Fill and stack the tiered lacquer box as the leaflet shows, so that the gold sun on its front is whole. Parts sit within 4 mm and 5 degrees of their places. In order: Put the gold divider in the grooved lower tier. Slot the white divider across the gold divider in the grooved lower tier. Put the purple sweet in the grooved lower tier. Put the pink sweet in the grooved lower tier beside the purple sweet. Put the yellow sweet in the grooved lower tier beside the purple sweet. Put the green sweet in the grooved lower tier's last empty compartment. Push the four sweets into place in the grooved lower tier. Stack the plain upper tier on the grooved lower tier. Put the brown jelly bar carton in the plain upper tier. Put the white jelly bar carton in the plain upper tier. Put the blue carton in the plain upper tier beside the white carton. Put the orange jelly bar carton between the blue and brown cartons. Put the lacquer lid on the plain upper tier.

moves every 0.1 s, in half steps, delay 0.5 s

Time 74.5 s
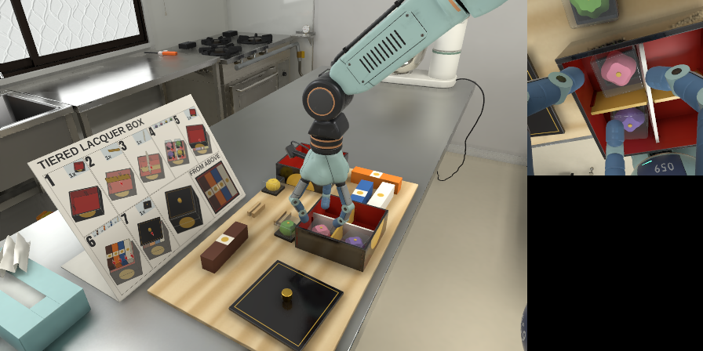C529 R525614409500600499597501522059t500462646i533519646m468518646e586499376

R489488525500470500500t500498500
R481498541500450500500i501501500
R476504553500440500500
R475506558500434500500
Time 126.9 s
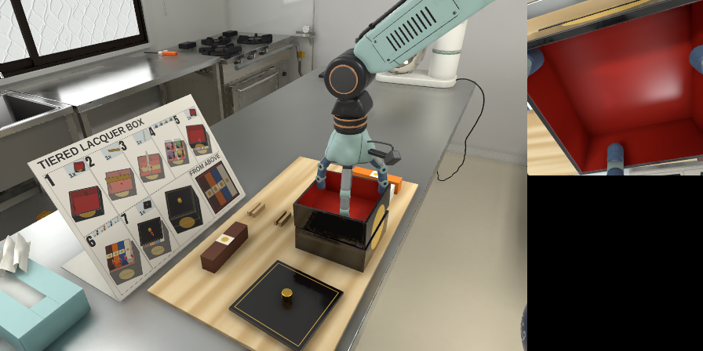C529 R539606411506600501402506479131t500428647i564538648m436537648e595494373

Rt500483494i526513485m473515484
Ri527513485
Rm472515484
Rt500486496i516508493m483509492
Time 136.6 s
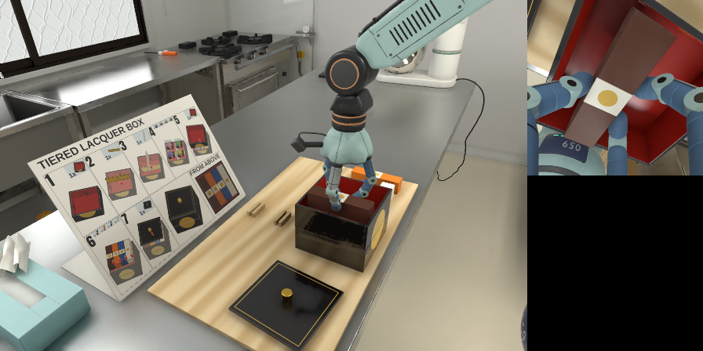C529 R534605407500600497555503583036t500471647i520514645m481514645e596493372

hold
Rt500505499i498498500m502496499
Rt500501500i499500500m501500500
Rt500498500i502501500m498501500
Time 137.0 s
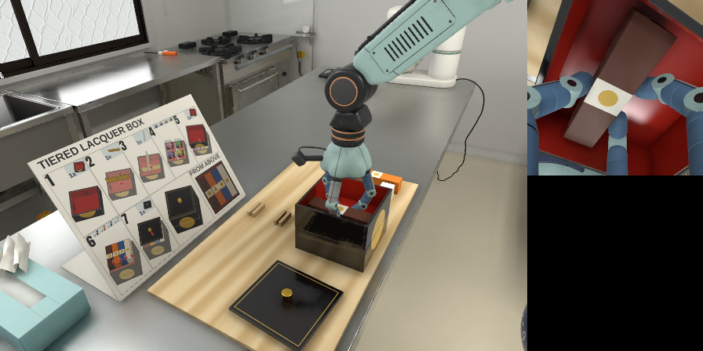C529 R535611407500600497555503583036t500471647i520514645m481514645e593495373

Rt500496500i504502500m496502500
R500502500t500496500i504502500
Ri503501500m497501500
Rt500499499i502501500m496501500
R500500500i502500500m497501500
R502498501489500507500
R503494505470500517500
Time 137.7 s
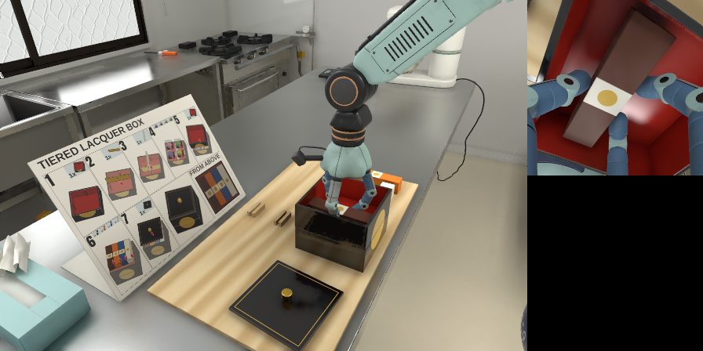C529 R535611407499600497555503583042t500467647i522516645m478516646e593494373

R503490505458500525500i501500500m499500500
R498490499454500530500i502500501m498500501
R494492492454500530500i503500501m498500501
R492492491454500530500t500501501
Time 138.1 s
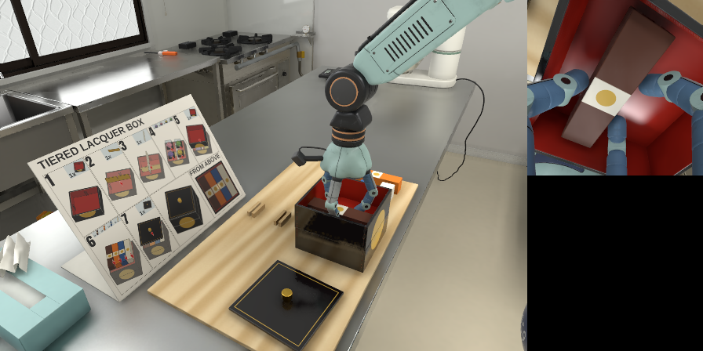C529 R535611407499600496555504583047t500466646i525517645m475517646e593495374

R492494491464500524500t500501500m499499500
R492498491m499499500
R492500488
R493500489
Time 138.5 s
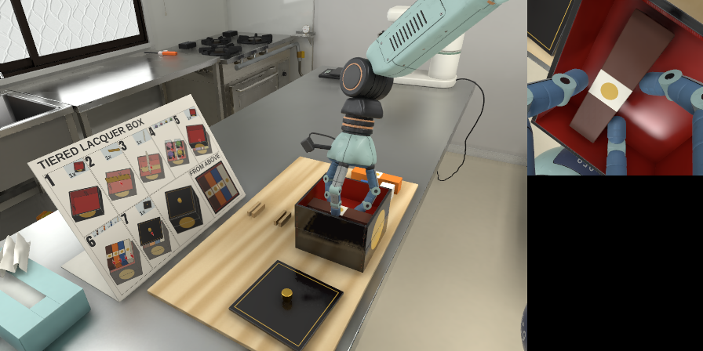C529 R534609406480592466551539577049t500466646i527517646m473518646e594495379

R497500495
hold
hold
R498488499t500496500i504502500m496502500
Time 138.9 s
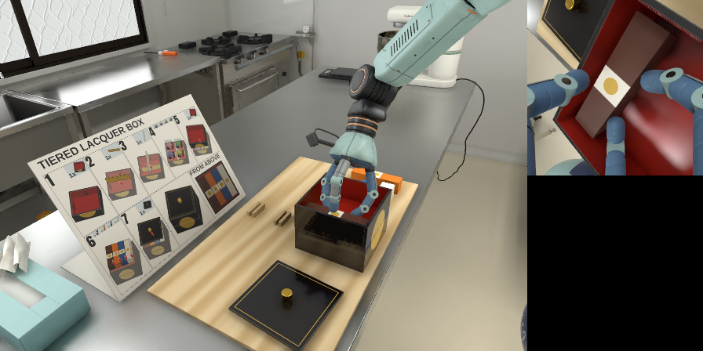C529 R532607404469580449544560567050t500467646i528517646m472517647e592499386

R500472500
R505448504503496503500m497501500
R509432508508488506500
R519440518517470514500
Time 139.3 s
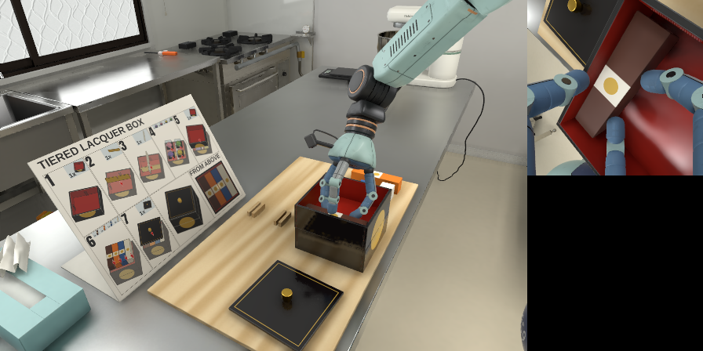C529 R531607403469580449544560567050t500467646i528517646m472517647e592499385

R525462529526456519500
R530484533530448520500
R531500531530446520500
R531508534529444519500
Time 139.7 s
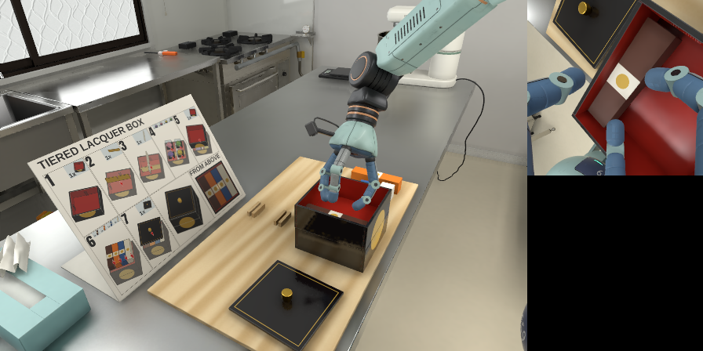C529 R532599403469581450542559569058t500463646i532519646m468519647e595496383

R531512534530444517500
R531514534528442516500
R531514531527442515500
R530514533527442512500
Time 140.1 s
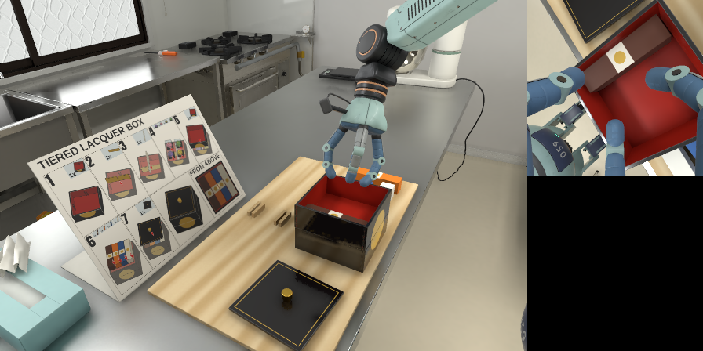C529 R538592409473586456508547588058t500463646i532519646m468518647e600493379

R531512534527440512500
R531512534525440511500
R531514531525440508500
R531514531523440506500
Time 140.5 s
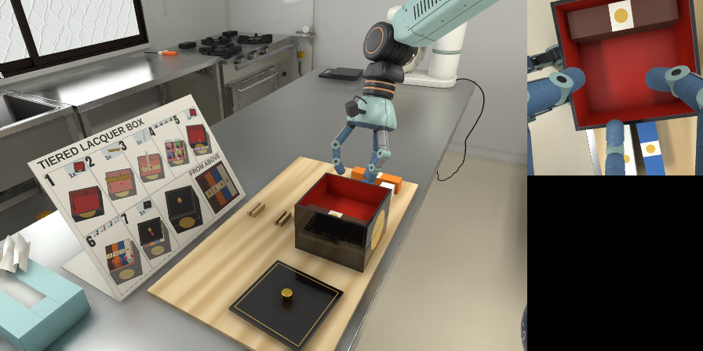C529 R545595417478591465463526589058t500463646i532519646m468518647e601492379

R531514531522438505500
R530514533520438504500
R530514533520438501500
R533514533520436501500
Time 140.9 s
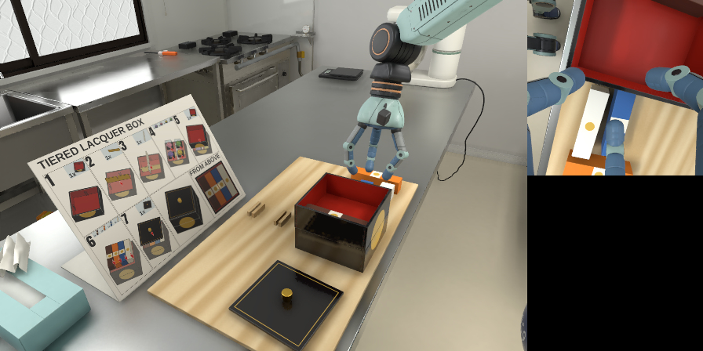C529 R552598424484595474425506566058t500463646i532519646m468518647e602492379

R533518533518436500500
R533528533518436497500
R528540532517440496500
R522558524512452495500
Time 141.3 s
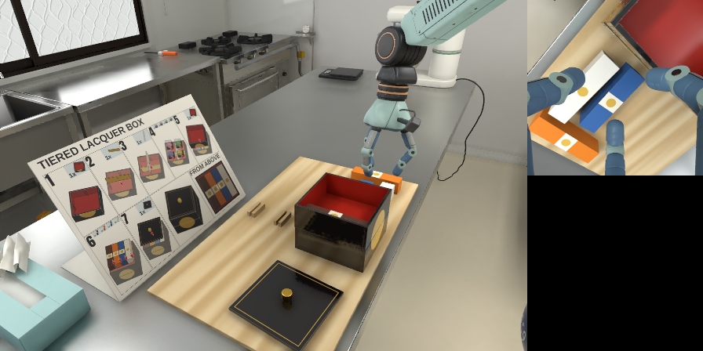C529 R559601432490598484403495525058t500463646i532519646m468518647e603492380

R516570516508466496500
R509556508504482498500
R503536503
R500516500
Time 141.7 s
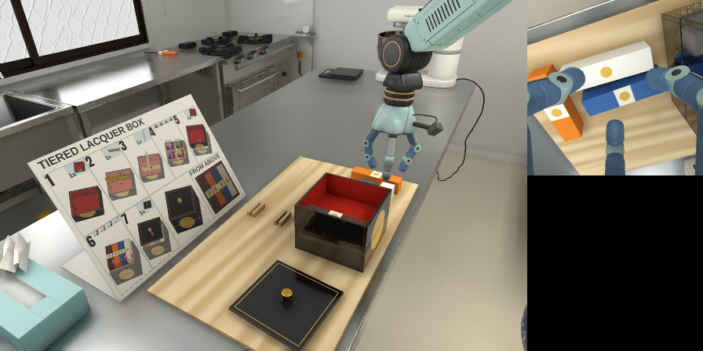C529 R567606439497600494403495476058t500463646i532519646m468518647e603493381

R498506499
hold
hold
R498506499503500500500
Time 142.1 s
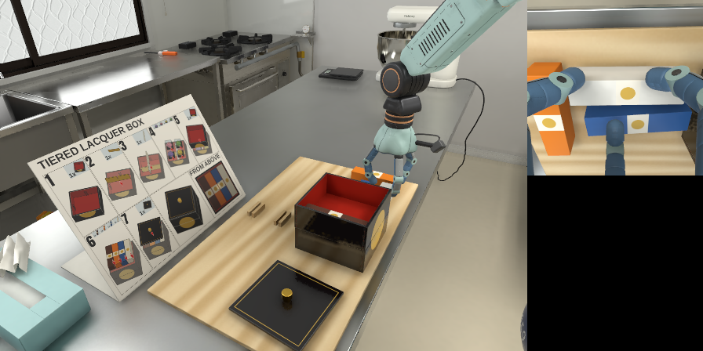C529 R570619443500600498411499455058t500463646i532519646m468518647e599496387

R498514499504500498500
R500518497
R500518500
R500516500
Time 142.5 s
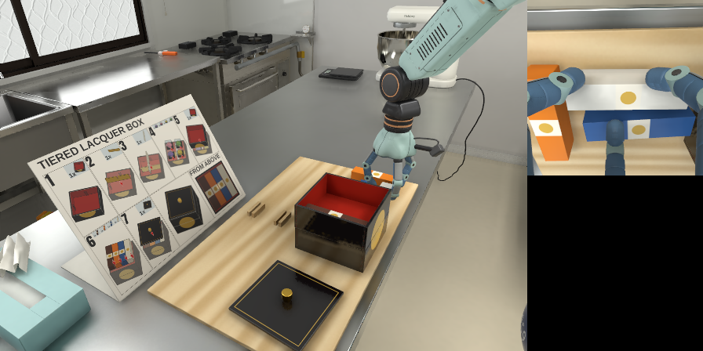C529 R570620442500600498411499455058t500463646i532519646m468518647e598497388

R500512500
R497508503
R495506503
R495504503m496502501
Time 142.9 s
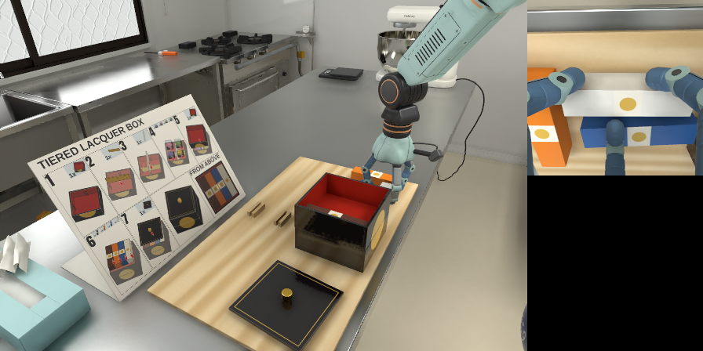C529 R569623442501600500411501455058t500463646i532519646m468518647e597498389

R495504503m495503501
Rm493504502
Rm492505502
Rm491506502
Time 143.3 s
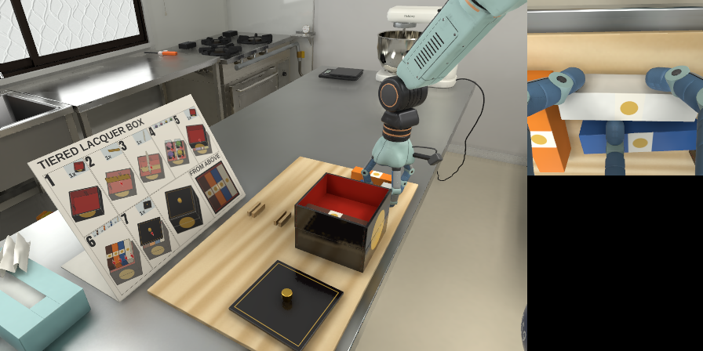C529 R569625442500600501411500455056t500463646i532519646m471517646e596499390

Rm490506503
Rm495504502
R497498503t500503499i496497499m501500500
R497494503t500507499i491494498m507496499
R498492499500502497500t500508499i490494498m509495498
R500492497t500507499i492495498
R501494498501502498500i495498499
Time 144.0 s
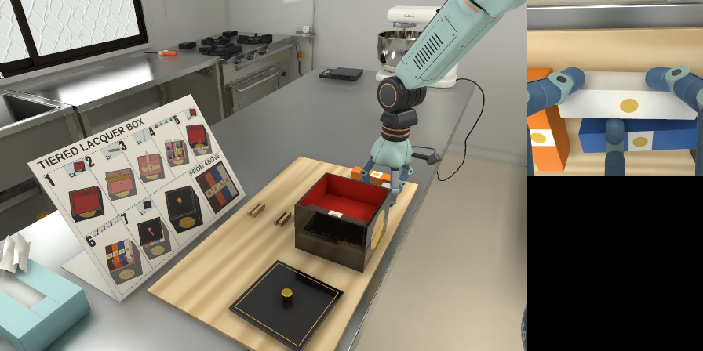C529 R569625443500600501411500455055t500463646i532519646m472516645e596499390

R500498500500502500500t500502500i498500500m503498500
R500500500t500494502i507505502m491505502
Rt500493502i508507503m489507503
Ri507506502m489507502
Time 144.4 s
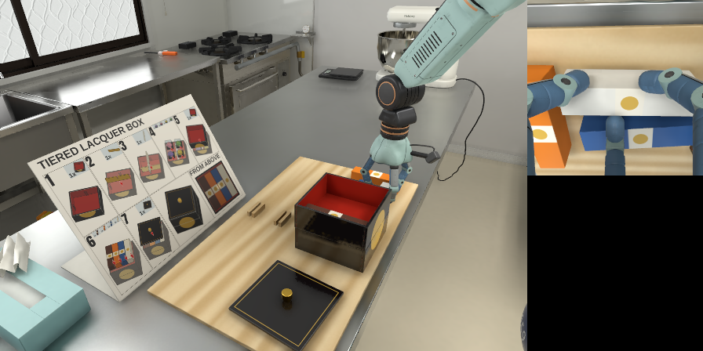C529 R568624443501600501410501456044t500468646i526514645m475514645e596498390

Rt500496500i504503500
R500496500m498501500
R500492500
R503490497500502500500t500499500
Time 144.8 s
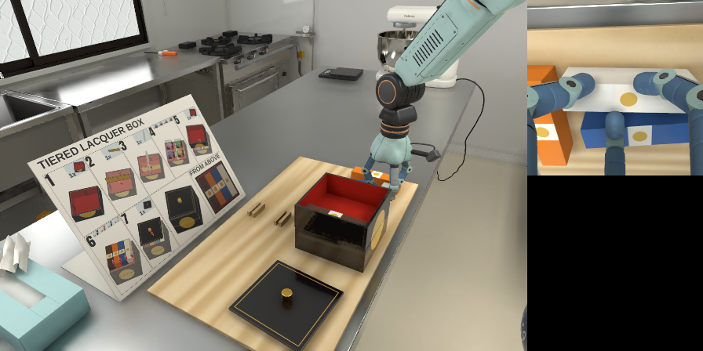C529 R568623443501600501410501457039t500471646i525513645m478513645e597498389

R504492495i500499500
R504496498500502500500
hold
R500502500
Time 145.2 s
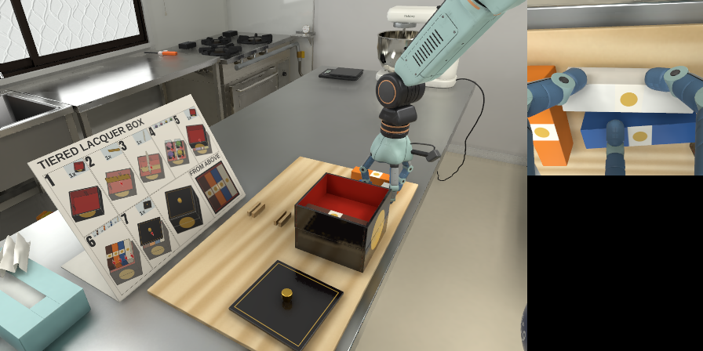C529 R569623443501600501410501457058t500464647i532519647m468519647e597498389

hold
hold
hold
R500508500
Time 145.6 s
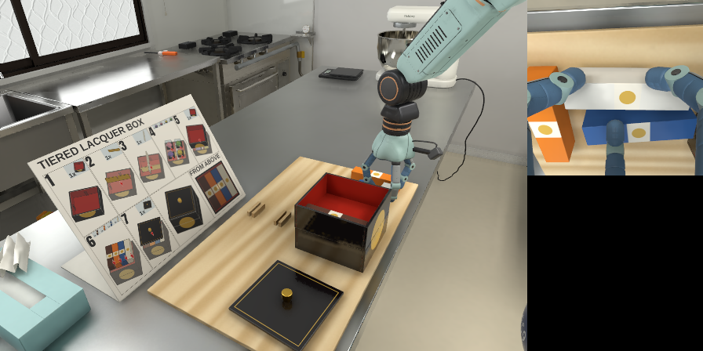C529 R569621442501600501409501458058t500463647i532518647m468519647e598497388

R500516500
R500518500
R500514500
R499510502
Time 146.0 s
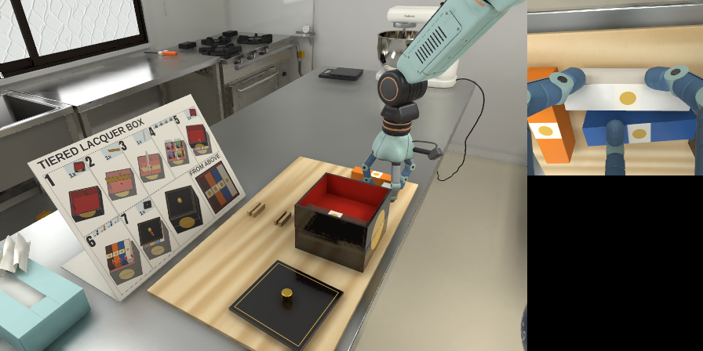C529 R569622442501600501409501458058t500463647i532518647m468519647e597497388

hold
R499504502
hold
Rm497502500
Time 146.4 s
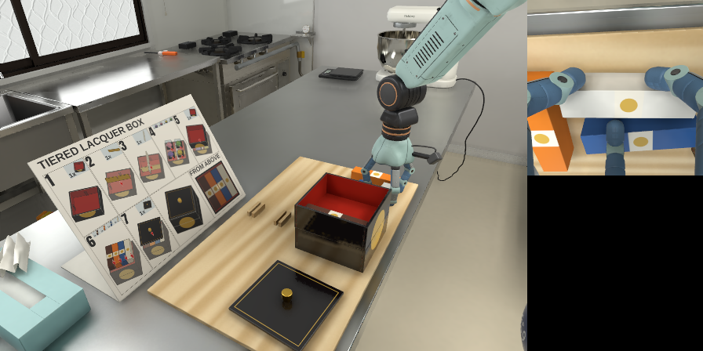C529 R569625442501600501409501458058t500463647i532518647m468518647e596498390

hold
Rt500506500i495497500m504498500
Rt500512500i490494500m509495501
Rt500509500i492496500m506497501
Rt500502499i496498499m503498499
Rt500503497i495498497m507496496
Rm508495496
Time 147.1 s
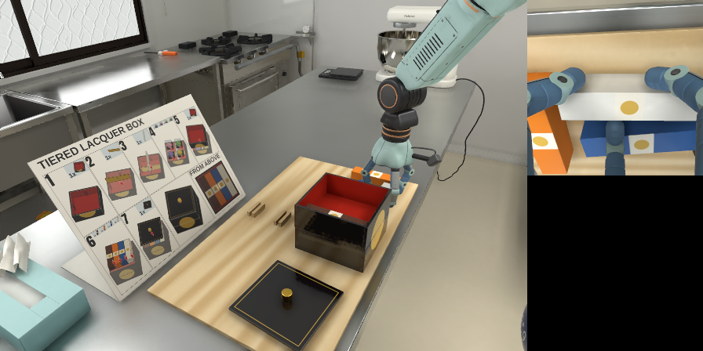C529 R569625442501600501409501458056t500463647i532518647m470517646e596499390

R500498500t500504499i495498498m508495497
R500486500t500504499
R500468500t500506499i493498499m510494497
R500440500
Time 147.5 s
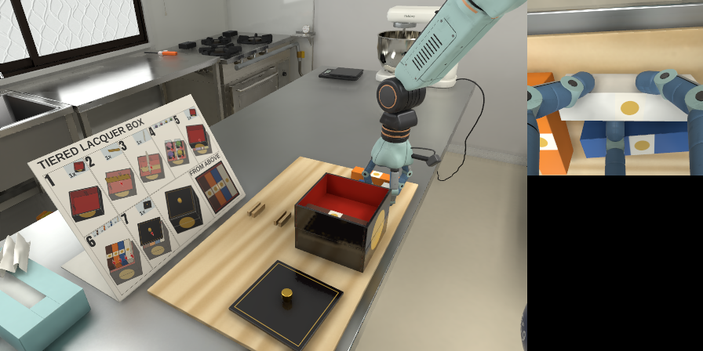C529 R569626442501600501409501458043t500471647i525514647m473515647e596499390

R498414499499500502500m510493497
R498398499i494500498m510492496
R497392497500506500500
R484404484500524500500
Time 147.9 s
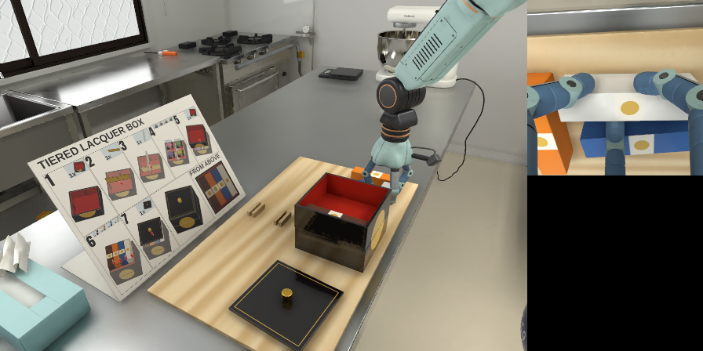C529 R569625442501600501409501458041t500472645i524512645m474515646e596498390

R470424467500544500500
R459452458498558499500
R456478453497564500500i494501499
R455494454499568502500
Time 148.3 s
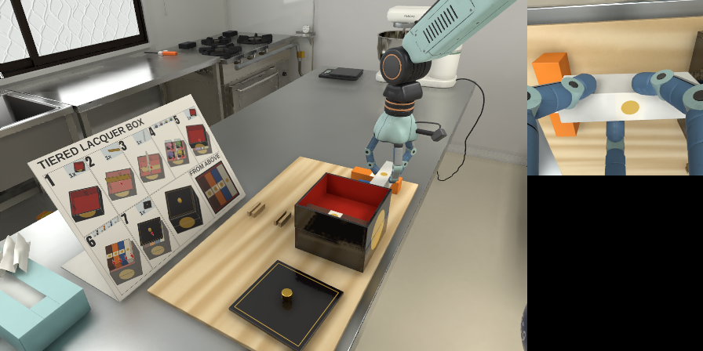C529 R569608442500600500409500458039t500473646i523512646m474515647e602493381

R456500453500570500500i494498498m510494497
R456500450500568500500
R456500450499568502500
R456500453499570502500
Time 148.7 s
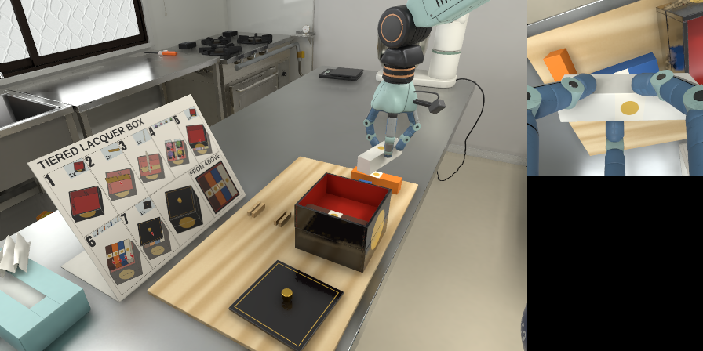C529 R563591436501600501401501487039t500473646i522512645m474515647e607489372

R456500453499570502500
R458502454499566502500
R461506457500560500500
R473516473500540500500
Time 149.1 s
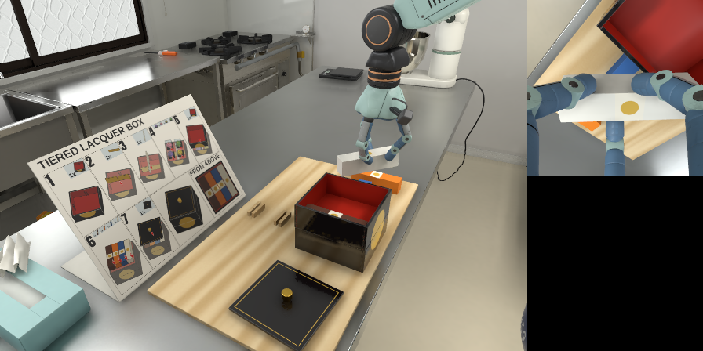C529 R553590426501600501407501537039t500473646i522511645m474515647e606489369

R489522488499520502500
R498514496
hold
Ri494500498m510493496
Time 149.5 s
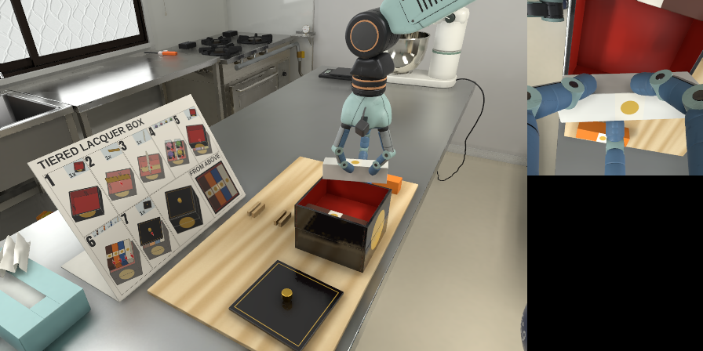C529 R543591415501600500438501578038t500473646i522511645m474515647e605489368

hold
R500500500
R502508501504500501500
R503520503507502504500
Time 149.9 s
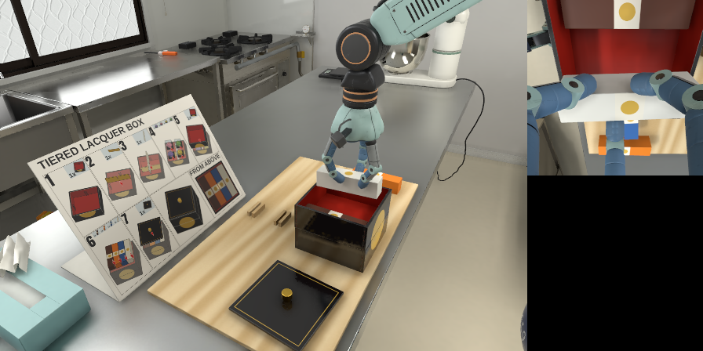C529 R540594411501600500455501589038t500473646i522511645m474515647e602490369

R505532504507502504500
R506542502506502502500
R503546500
R500544500502500501500
R500532500i494501499
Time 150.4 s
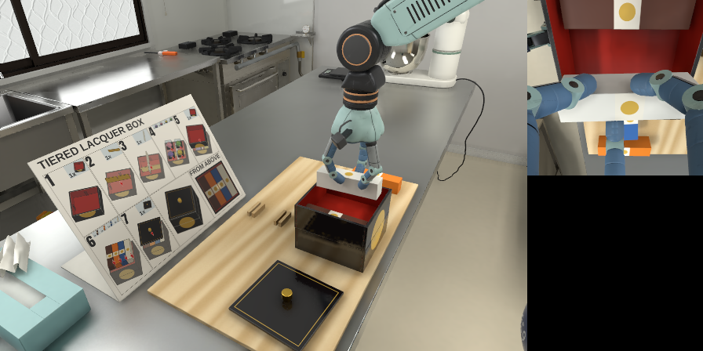C529 R540595411501600501455500589038t500473646i522511645m474515647e603490369

R500522500
R501510498
hold
hold
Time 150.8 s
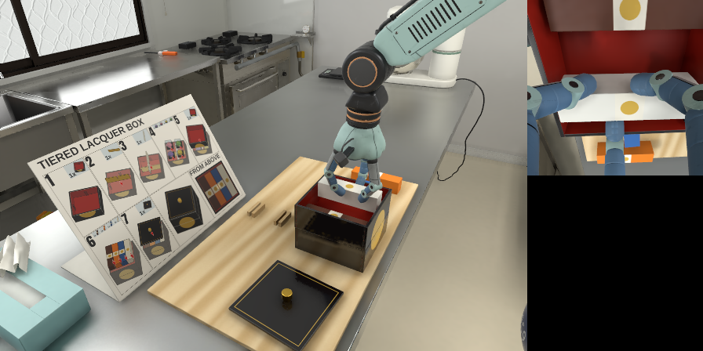C529 R541604412499600505456495590038t500473646i522511645m474515647e601491370

hold
R500500500t500502499i497500499m505496498
Rt500501500i499500500m501500500
Rt500498500i502501500m498501500
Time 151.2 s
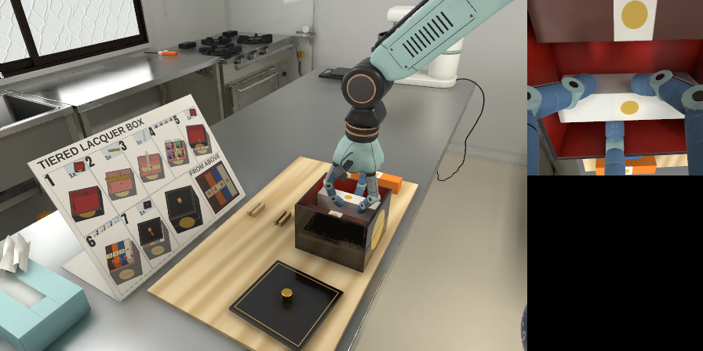C529 R541609412498600505456495589038t500473646i522511646m474515647e598492371

Rt500496500i504503500m497502500
Rt500493500i508505500m495503499
Rt500493500i507505500
Rt500496501i504504501m496503500
Rm496503500
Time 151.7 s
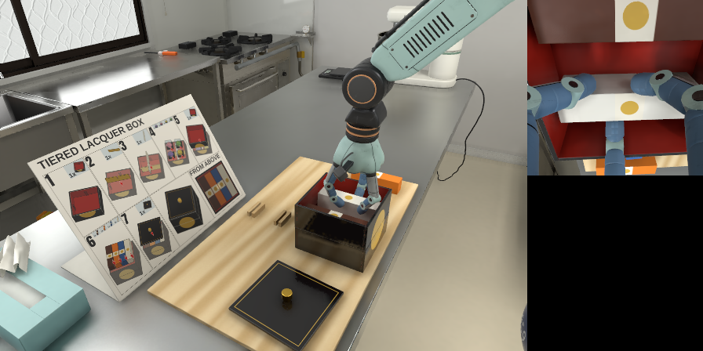C529 R541609412498600505456495589040t500473646i522511646m473515647e598492371

R500498500508500494500m495503500
R500496497524500484500
R500496497535500477500
R502496504539500475500m499500501
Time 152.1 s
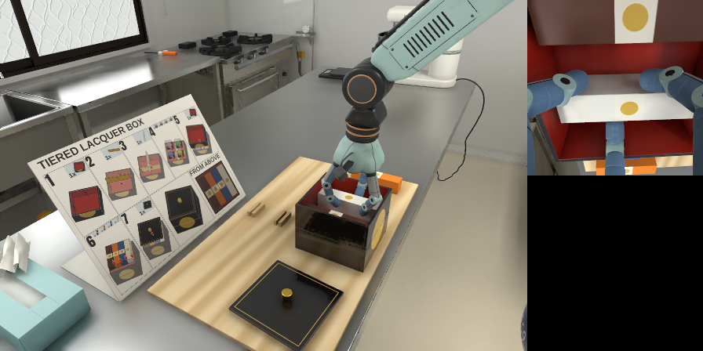C529 R541609412498600505456495589052t500466646i529516646m471517646e598492371

R504496508539500475500m502499501
R504496508540500474500m503498500
R505498509532500480500
R507500511
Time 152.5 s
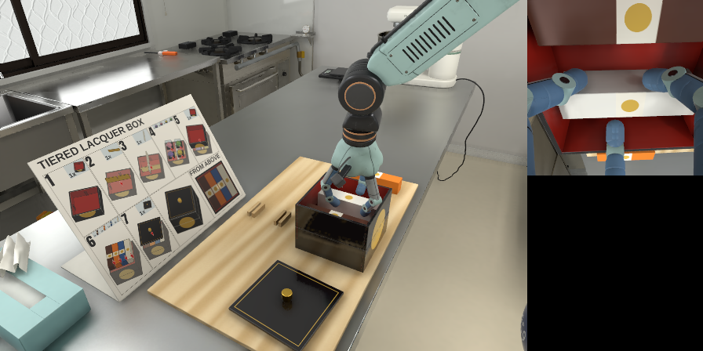C529 R541609412507598517455488588056t500465647i530517647m467519646e597492370

R510500513504500498500
R510500513
R507500511
R505500507
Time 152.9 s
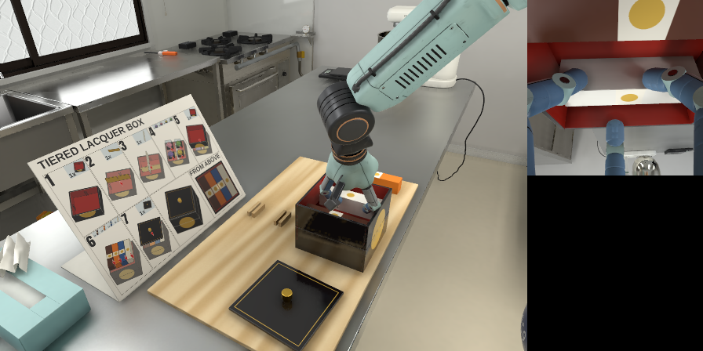C529 R542607414524586544451472582055t500465647i530517647m468518647e590495368

R503502505
Rm496502502
R502502504m495503502
hold
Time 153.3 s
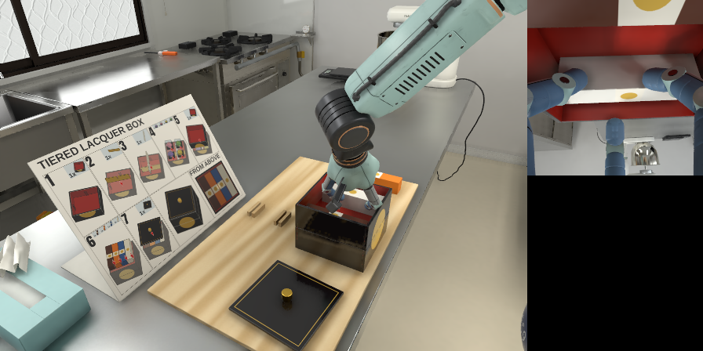C529 R544607417526584548450469581053t500465647i530517647m471517646e589496368

Rm494504503
Rm493505503
Rm492505503
R503496503t500498500i502501500m490507503
R502484504499502502500m489507503
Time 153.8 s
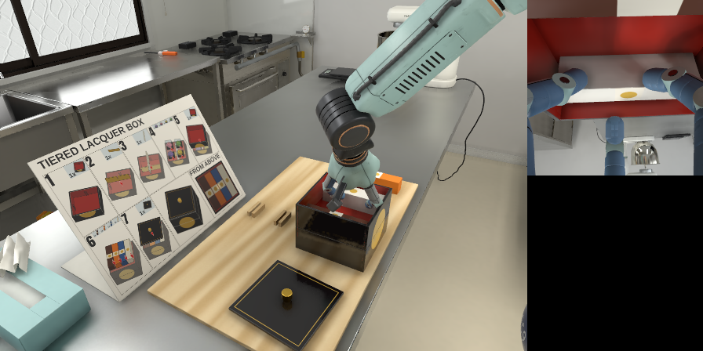C529 R544607417526584548450469581052t500465647i530517647m473515645e589496369

R503468513497512510500m494504501
R505454525495528522500m502498499
R509450536494544529500m504497498
R509456542493552533500
R510462545492556535500m502499499
R511462546490558531500
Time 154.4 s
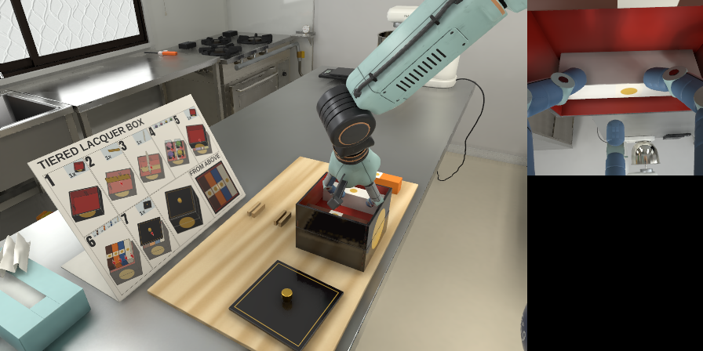C529 R545605418526584547451469581060t500464647i532518647m465521648e590495368

R511462546490560528500
R511462546488560527500
R510464545486560522500
R510466545485560521500
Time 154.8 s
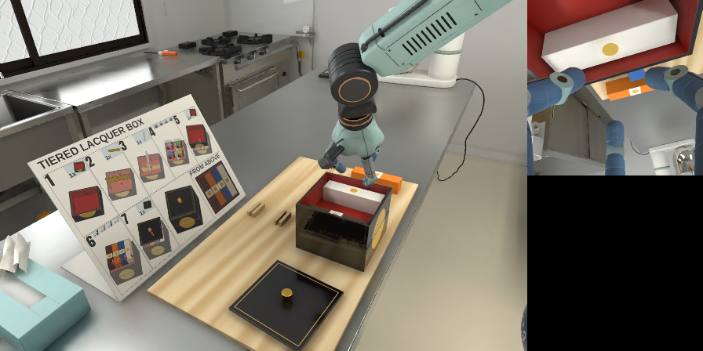C529 R546596425520591537484466593059t500463647i532518647m467519647e598491369

R511474546485560518500
R512488544482562516500
R510516537484552513500
R507552526489536507500
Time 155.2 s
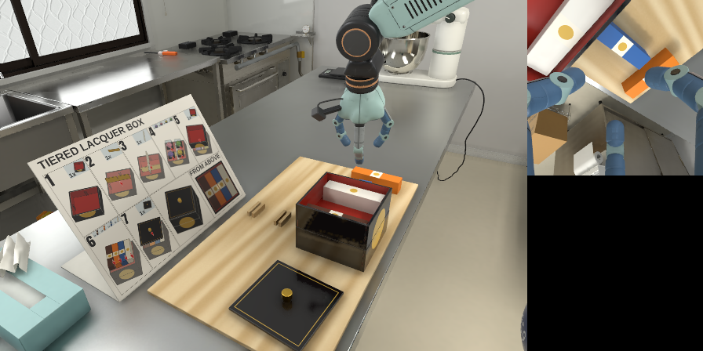C529 R548587434512597521534476591058t500463647i532518647m468519647e602490371

R503584513495520503500
R500608506
R500610500
R500600497
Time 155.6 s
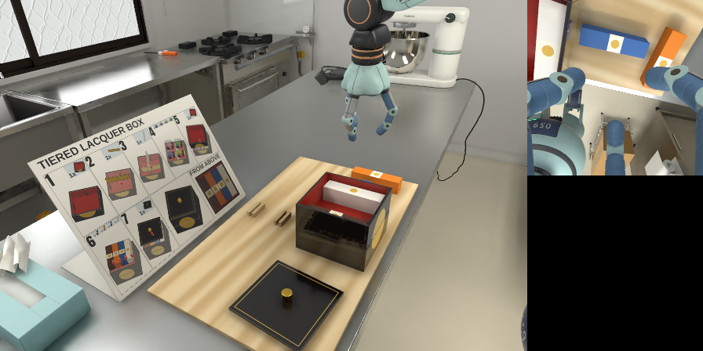C529 R551582443504600505574494567058t500463647i532518647m468519647e601492377

R501580498
R501552498
R500528500
R500510500
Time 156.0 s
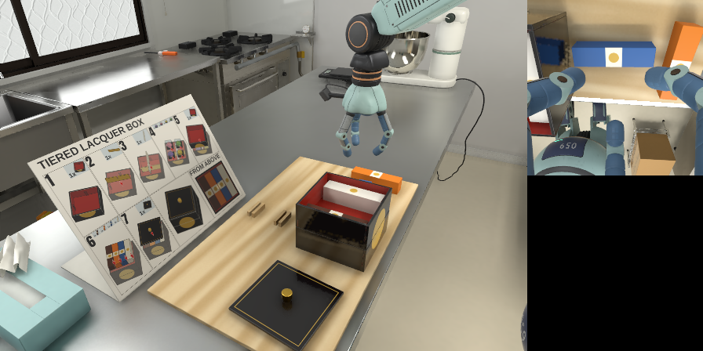C529 R551599447500600499585500552058t500463647i532518647m468519647e596497385

hold
hold
hold
R501506498
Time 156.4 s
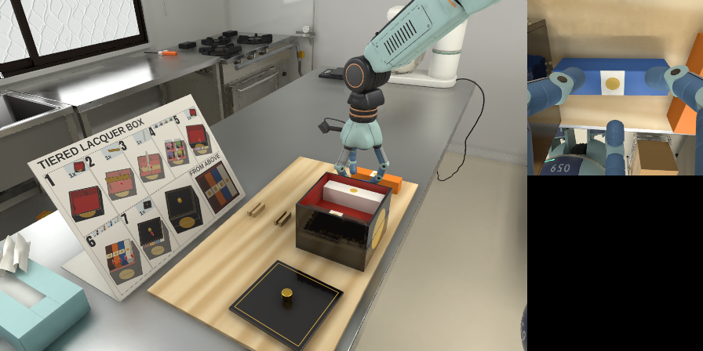C529 R551616447501600499585500553058t500463647i532518647m468519647e591501391

R500516497
R498528496
R498534496
R500528497
R500520500
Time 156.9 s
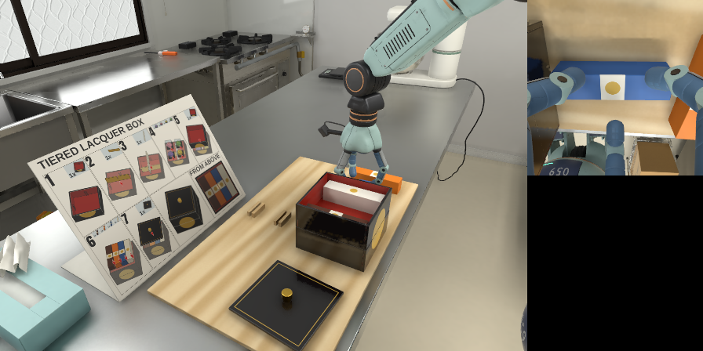C529 R551618447500600500585500553058t500463647i532518647m468519647e591502391

hold
hold
R500500500
hold
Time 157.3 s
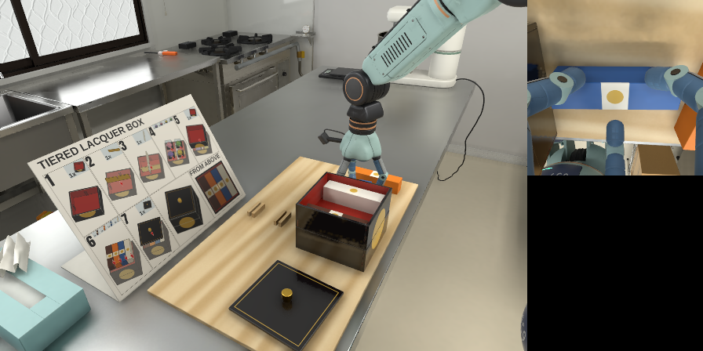C529 R551623446500600499585500553058t500463647i532518647m468519647e589504393

Rt500506500i494497500m505497500
Rt500502500i498499500m502499500
Rt500505499i493496499m506496499
Rt500505500i495497500m504497500
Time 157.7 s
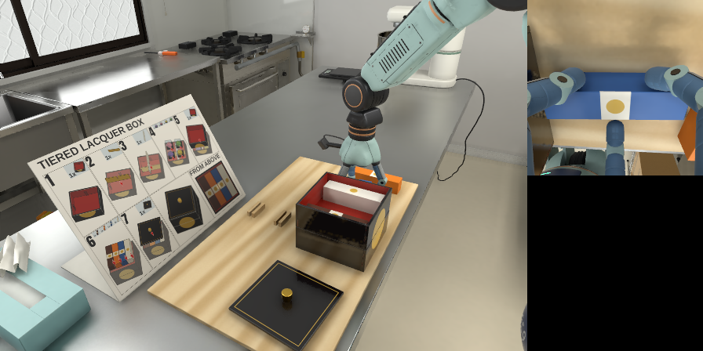C529 R551626446500600499585500553058t500463647i532518647m468519647e588505394

hold
Rt500504500i501501500m504498500
Rt500501500i498499500m501500500
Rt500504498i493497498m505497498
Rt500508497i489494496m509495496
